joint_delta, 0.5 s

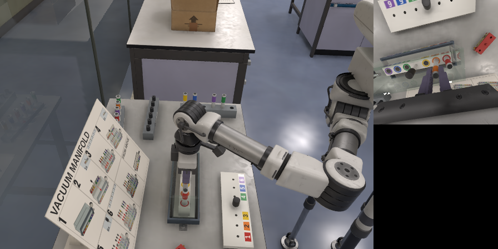R joints -70 96 81 99 82 97 150, 723 173 131, 1 -1 -100, 0 100 -1, 15. Torso joints 578. Base. Camera 724 775 827, 1 -77 -64, -100 -3 3

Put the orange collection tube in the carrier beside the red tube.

R497481523511521481497515 B500500500
